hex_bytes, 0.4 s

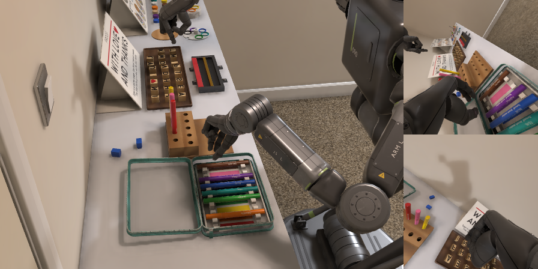R -90 598 1264, 0 100 0, -99 0 -13, 0, tips 21 44 80, 18 47 124, 6 44 75, -10 40 67, -22 39 60. L 29 754 917, -40 92 -6, 14 0 -99, 20, tips 14 -29 125, 23 -64 126, 6 -64 125, -10 -40 65, -22 -39 58. Base. Camera 851, -1 61 80, 100 1 0

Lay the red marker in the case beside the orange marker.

800800800800800800FFF80080080080080080080080080080080080080080080075F4686DE7F324D80DCAA800800800800800800800800800800800800800800800800800800
